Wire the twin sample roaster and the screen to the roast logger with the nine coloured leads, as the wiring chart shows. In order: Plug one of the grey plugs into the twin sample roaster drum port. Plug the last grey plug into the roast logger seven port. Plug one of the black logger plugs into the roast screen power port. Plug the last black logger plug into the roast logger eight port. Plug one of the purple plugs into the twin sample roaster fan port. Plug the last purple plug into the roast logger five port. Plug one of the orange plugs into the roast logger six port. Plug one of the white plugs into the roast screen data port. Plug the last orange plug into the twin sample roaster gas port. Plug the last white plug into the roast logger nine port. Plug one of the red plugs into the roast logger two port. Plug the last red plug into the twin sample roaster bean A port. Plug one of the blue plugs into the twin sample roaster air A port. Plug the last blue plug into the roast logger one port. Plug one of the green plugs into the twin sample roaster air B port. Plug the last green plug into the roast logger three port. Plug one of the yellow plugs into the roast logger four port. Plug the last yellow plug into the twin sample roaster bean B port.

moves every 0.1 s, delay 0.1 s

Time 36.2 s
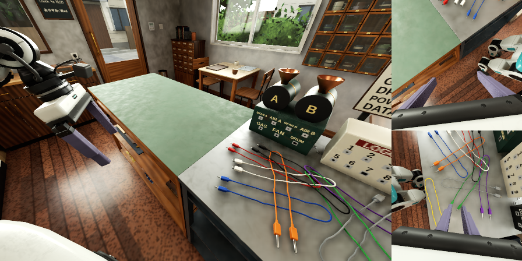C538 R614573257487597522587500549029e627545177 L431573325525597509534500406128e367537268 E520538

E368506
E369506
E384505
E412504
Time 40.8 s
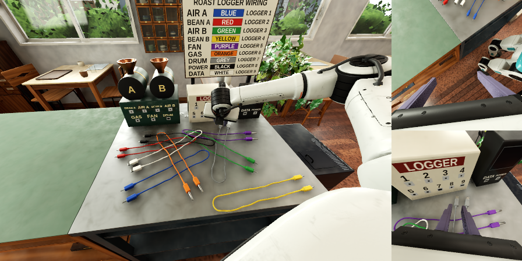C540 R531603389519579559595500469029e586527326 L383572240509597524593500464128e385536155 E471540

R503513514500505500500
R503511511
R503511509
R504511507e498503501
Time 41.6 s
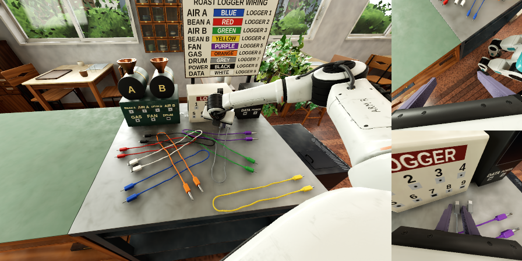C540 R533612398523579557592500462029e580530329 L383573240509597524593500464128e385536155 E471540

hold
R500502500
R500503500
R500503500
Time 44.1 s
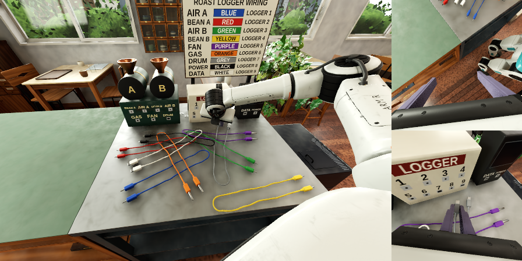C540 R529602389521578558594500465016e582527327 L383573240510597524593500464128e385536155 E471540

R474467473499492499500e496483498
R466474478500491499500e484484502
R457482483500491500500e475487505
R451490488500491500500e468490507
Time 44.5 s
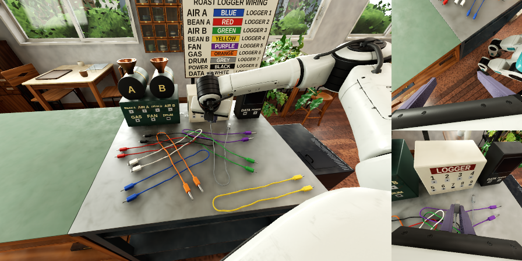C540 R516589378514578560597500477016e580520327 L383572240509597524593500464128e385536155 E471540

R449495491500491500500e464494507
R449498494500491501500e463498506
R449502496500491501500e463499504
R448505501500490501500
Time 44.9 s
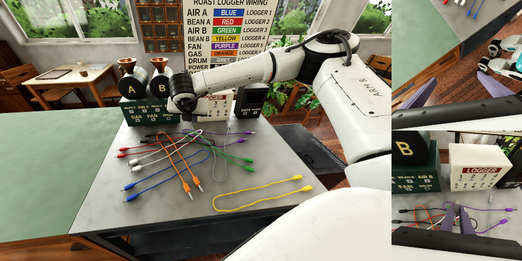C540 R494587374506579562600500490016e565517330 L383572240509597524593500464128e385536155 E471540

R450509506500490500500
R456516514500490500500
R464522522500491501500
R474523523501493502500
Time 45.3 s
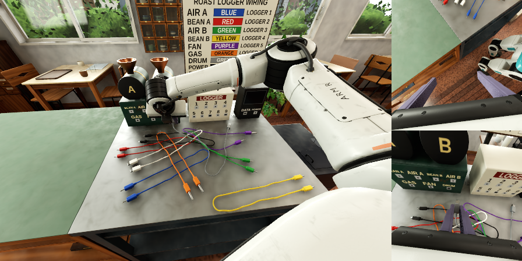C540 R473593379498579561600499505016e548520331 L383572240509597524593500464128e385536155 E471540

R483521520501495501500
R492519514
R497516510
R500511506500499501500
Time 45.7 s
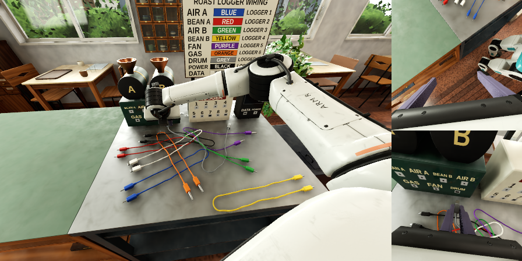C540 R466602386494579561599499510016e541527331 L383572240509597524593500464128e385536155 E471540

R500505502
R500502501
hold
hold
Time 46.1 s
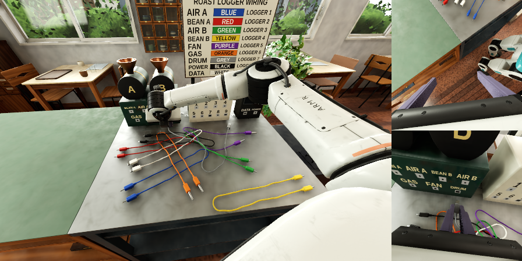C540 R466604387493579561599500511016e541529331 L383572240509597524593500464128e385536155 E471540

hold
hold
R497499508
R495499515
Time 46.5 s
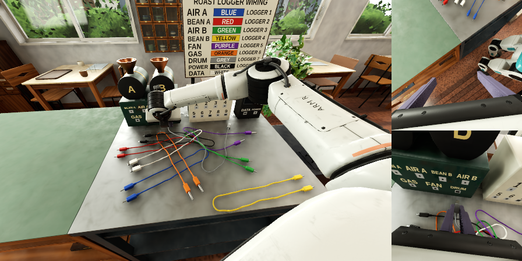C540 R466604388493579561599500511016e541529331 L383572240510597524593500464128e384536155 E471540

R496500514
R498500510501500500500
R499500508
R499500507
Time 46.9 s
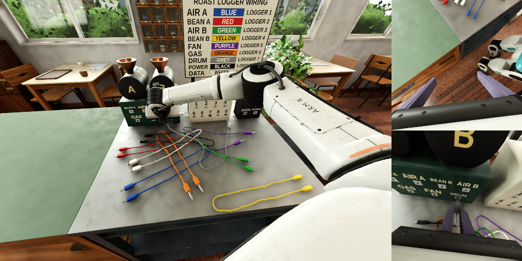C540 R465604393493579561599500511016e539530331 L383572240509597524593500464128e384536155 E471540

R499500506
R499499506
R499499505
R499500505
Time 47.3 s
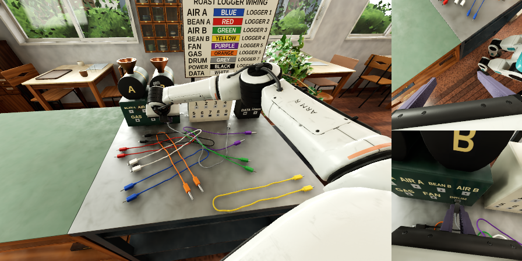C540 R464604396493579561599500511016e537531331 L383572240509597524593500464128e385536155 E471540

hold
R500499503
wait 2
R499500507503500501500
R499501512504500501500
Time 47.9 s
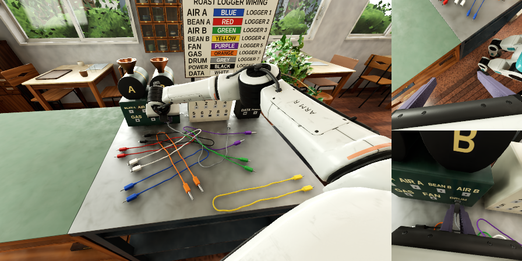C540 R464604396493579561599500511016e537532331 L383572240509597524593500464128e384536155 E471540

R499501513
R499501515
R499501512
hold
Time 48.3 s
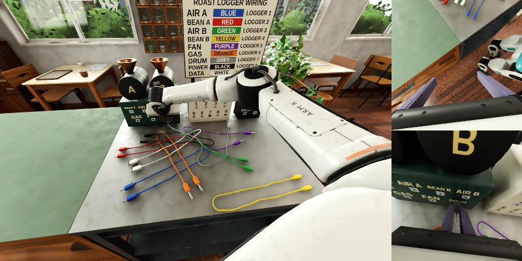C540 R464604399493578562599500511016e536533331 L383572240509597524593500464128e384536155 E471540

hold
R500500505501500501500e499495500
R500499499499500500500e500495500
R500499498e501498500
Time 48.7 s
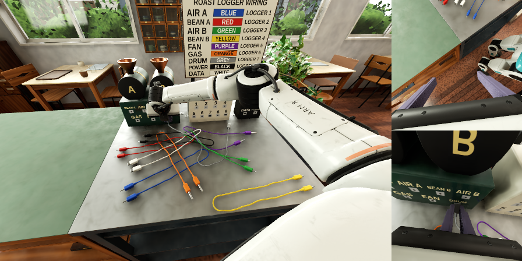C540 R464604399493578562599500512016e536532330 L383572240509597524593500464128e385536155 E471540

R500499498
hold
hold
R500499498500500500511
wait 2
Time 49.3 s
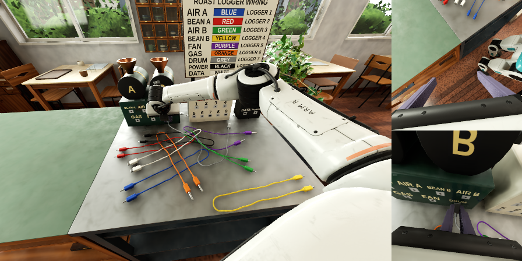C540 R464604398493578562599500511016e536531330 L383572240510597524593500464128e385536155 E471540

hold
hold
hold
R502490492
R505479483500501500500
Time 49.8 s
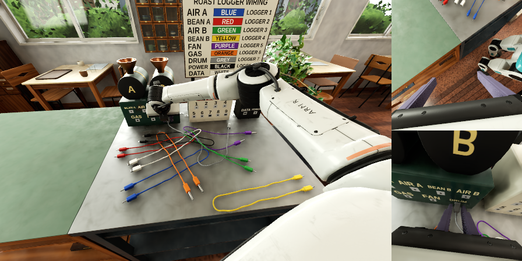C540 R464604398493578562599500512027e536531330 L383572240510597524593500464128e385536155 E471540

R513472475500503500500
R522472471499505500500
R533476475499506500500
R541483481499507500503
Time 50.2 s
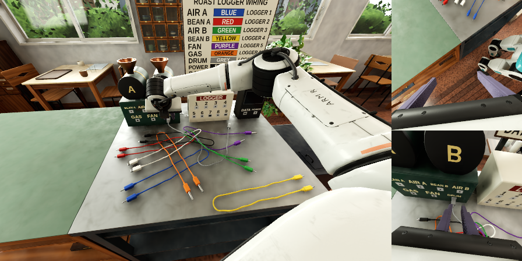C540 R470593388495578562600500508027e544523331 L383572240510597524593500464128e385536155 E471540

R547490488499508500500
R551494494499508499500e538492497
R552497498499508499500e539494495
R552499499499507499500e539498494
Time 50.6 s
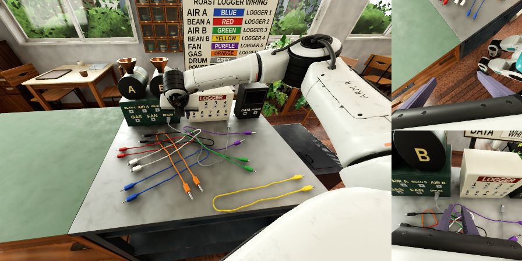C540 R489587382501578562600500497029e561518330 L383572240510597524593500464128e385536155 E471540

R553501500499507499500e540502492
R552502502500507500500e539504490
R551504502500507500500
R551506501500508499500
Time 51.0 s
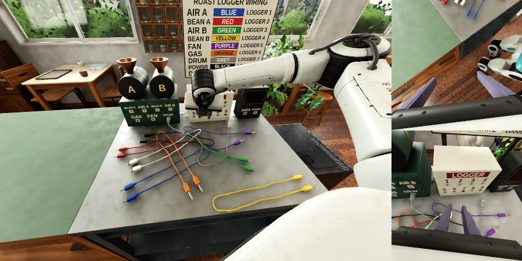C540 R512587382508579561599500487030e579518327 L383572240510597524593500464128e385536155 E471540

R549513499499508499500
R544518498499507500500
R534521498500506500500
R522520498500504499500
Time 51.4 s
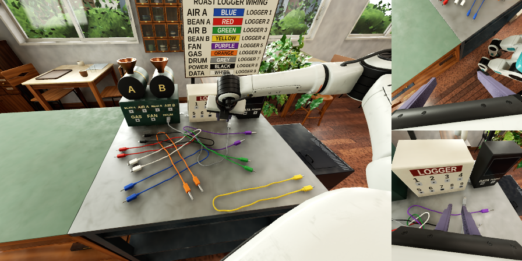C540 R534592382514579560597500476030e595524321 L383572240510597524593500464128e385536155 E471540

R511513499500502499500
R504506499
R501502499500501500500
hold
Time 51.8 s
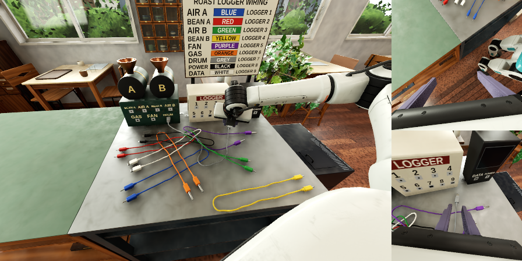C540 R540598381517579559596500472030e598527319 L383572240510597524593500464128e385536155 E471540

R500500500
hold
hold
R503505512500504500497e491496505
R506511524500508500500
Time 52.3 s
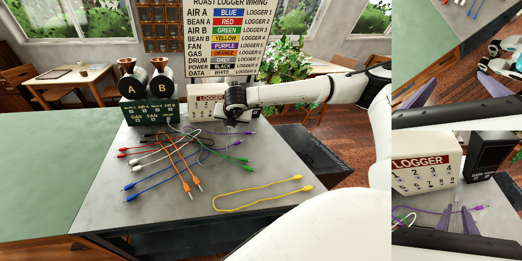C540 R540599382518579559596500471030e598527319 L383572240509597524593500464128e384536155 E471540

R506514526500508500500
R506516521500506500500
R504516515501504500500
R502516509501502500500
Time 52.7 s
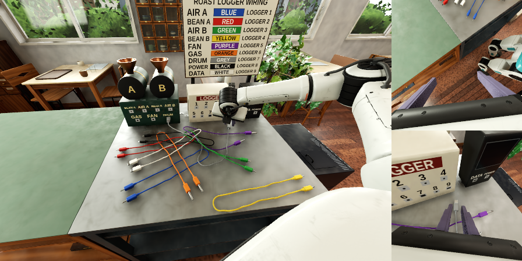C540 R543605392525579556592499460027e591527323 L383572240509597524593500464128e385536155 E471540

R502516505
R502515503
R500509501
hold
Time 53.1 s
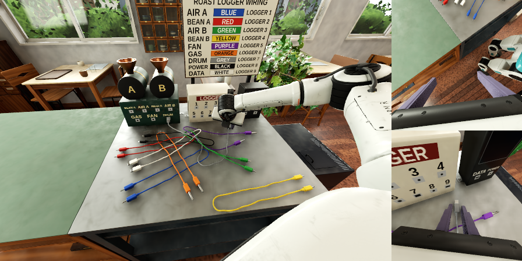C540 R544612394525579556591500459027e589530325 L383572240509597524593500464128e384536155 E471540

R500500500
R500500500500500500473
hold
R500500500
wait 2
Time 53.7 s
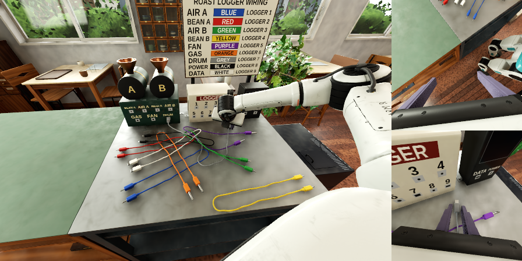C540 R544612394525579556591500459019e589530325 L383572240510597524593500464128e385536155 E471540

hold
hold
hold
R496489491
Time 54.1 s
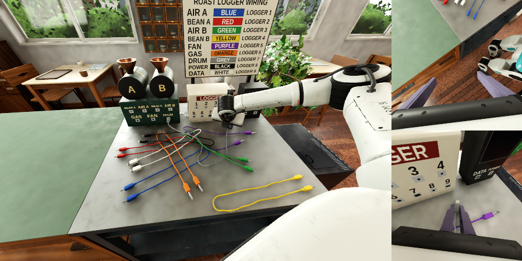C540 R544612394525579556591500459016e589530325 L383572240510597524593500464128e385536155 E471540

R491476484500498500500
R488465487500492500500e512487492
R485460493499486500500e514485490
R479465497499483500500
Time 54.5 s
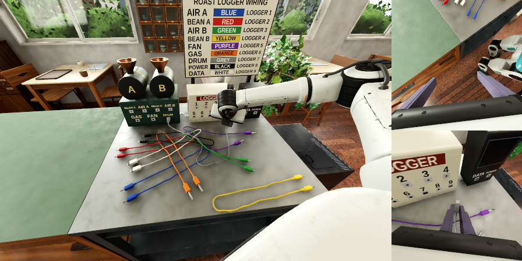C540 R541603390522578558594500465016e592527323 L383572240510597524593500464128e385536155 E471540

R473477499500482500500
R468492502501481500500
R466505505500482500500
R473516512500484500500
